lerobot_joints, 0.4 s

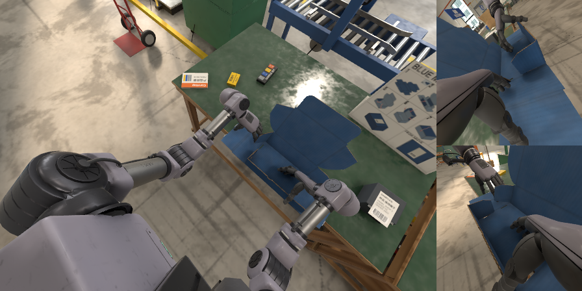R joints 21 -9 83 32 -101 -14, 471 -71 866, -56 31 -77, 72 65 -26, 96, tips 17 -26 117, 27 116 118, 5 119 118, -17 114 116, -41 108 99. L joints 23 5 81 41 -91 -68, 538 205 847, 0 -1 -100, -31 95 -1, 96, tips 15 12 123, 26 -104 125, 5 -106 125, -16 -106 122, -40 -102 103. Torso joints 510. Base. Camera 199 41 1597, 25 27 -93, 73 -68 0
{"right_j1.pos": 21.4, "right_j2.pos": -8.7, "right_j3.pos": 82.8, "right_j4.pos": 32.0, "right_j5.pos": -101.2, "right_j6.pos": -14.4, "right_grip.pos": 100, "right_thumb_x.pos": 17.0, "right_thumb_y.pos": -26.2, "right_thumb_z.pos": 116.5, "right_index_x.pos": 27.1, "right_index_y.pos": 116.1, "right_index_z.pos": 117.6, "right_middle_x.pos": 5.0, "right_middle_y.pos": 118.8, "right_middle_z.pos": 117.6, "right_ring_x.pos": -17.0, "right_ring_y.pos": 114.5, "right_ring_z.pos": 116.4, "right_little_x.pos": -41.0, "right_little_y.pos": 108.0, "right_little_z.pos": 99.1, "left_j1.pos": 23.1, "left_j2.pos": 5.3, "left_j3.pos": 81.1, "left_j4.pos": 40.7, "left_j5.pos": -91.0, "left_j6.pos": -67.7, "left_grip.pos": 100, "left_thumb_x.pos": 14.9, "left_thumb_y.pos": 12.4, "left_thumb_z.pos": 122.9, "left_index_x.pos": 25.8, "left_index_y.pos": -103.9, "left_index_z.pos": 124.5, "left_middle_x.pos": 5.0, "left_middle_y.pos": -106.5, "left_middle_z.pos": 124.9, "left_ring_x.pos": -16.1, "left_ring_y.pos": -106.3, "left_ring_z.pos": 121.6, "left_little_x.pos": -39.7, "left_little_y.pos": -102.1, "left_little_z.pos": 103.0, "t1.pos": 509.6, "forward.pos": 0.0, "left.pos": 0.0, "turn_left.pos": 0.0}

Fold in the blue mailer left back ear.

{"right_j1.pos": 21.7, "right_j2.pos": -8.8, "right_j3.pos": 79.7, "right_j4.pos": 31.5, "right_j5.pos": -102.4, "right_j6.pos": -13.9, "right_grip.pos": 100, "right_thumb_x.pos": 15.0, "right_thumb_y.pos": -27.2, "right_thumb_z.pos": 115.9, "right_index_x.pos": 27.0, "right_index_y.pos": 116.1, "right_index_z.pos": 117.6, "right_middle_x.pos": 5.0, "right_middle_y.pos": 118.9, "right_middle_z.pos": 117.5, "right_ring_x.pos": -17.0, "right_ring_y.pos": 112.5, "right_ring_z.pos": 118.2, "right_little_x.pos": -41.0, "right_little_y.pos": 108.0, "right_little_z.pos": 99.1, "left_j1.pos": 19.4, "left_j2.pos": -3.3, "left_j3.pos": 86.6, "left_j4.pos": 33.8, "left_j5.pos": -97.9, "left_j6.pos": -73.6, "left_grip.pos": 100, "left_thumb_x.pos": 14.8, "left_thumb_y.pos": 12.6, "left_thumb_z.pos": 123.1, "left_index_x.pos": 26.0, "left_index_y.pos": -106.2, "left_index_z.pos": 124.1, "left_middle_x.pos": 5.0, "left_middle_y.pos": -106.3, "left_middle_z.pos": 125.0, "left_ring_x.pos": -16.3, "left_ring_y.pos": -106.8, "left_ring_z.pos": 121.8, "left_little_x.pos": -40.2, "left_little_y.pos": -103.0, "left_little_z.pos": 103.2, "t1.pos": 508.8, "forward.pos": -0.1, "left.pos": -0.3, "turn_left.pos": 0.0}
